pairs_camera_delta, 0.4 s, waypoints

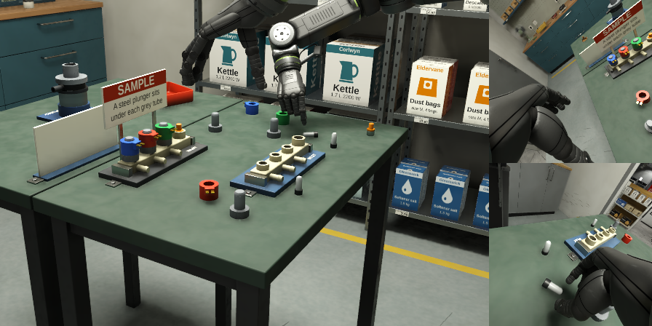R 141 -107 1354, 26 91 33, -11 37 -92, 15, tips 13 20 104, 13 58 105, 5 36 62, -8 34 56, -18 33 50. L -25 -116 787, -2 93 37, 96 12 -26, 81, tips 13 10 103, 18 -89 104, 3 -90 105, -11 -90 102, -24 -88 86. Base. Camera 447, 2 -93 -37

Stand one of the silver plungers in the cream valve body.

R: position x=+7 y=+23 z=-5 rotation rx=+0.0 ry=-2.7 rz=-1.2 grip=+1 thumb thumb_x=+0 thumb_y=+0 thumb_z=+0 index index_x=+0 index_y=+0 index_z=+0 middle middle_x=+0 middle_y=-1 middle_z=+0 ring ring_x=+0 ring_y=+0 ring_z=+0 little little_x=+0 little_y=+0 little_z=+0 | base forward=+0 left=+0 turn_left=+0.0
